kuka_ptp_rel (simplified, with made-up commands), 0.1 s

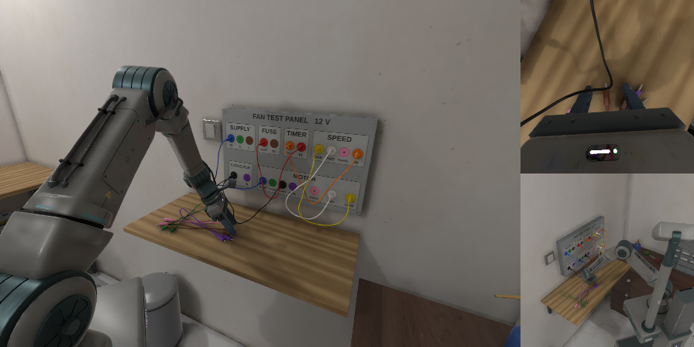R joints -53 44 4 100 -53 42 120, 463 395 19, 47 -19 -86, -38 -92 -1, 56. Torso joints 555. Base. Camera 212 -313 487, 42 84 -34, 90 -44 2

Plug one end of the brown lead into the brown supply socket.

PTP_REL {A1 -0.03, A2 -0.19, A3 0.10, A4 0.01, A5 0.13, A6 0.20, A7 -0.11}
GRIP(56.2)
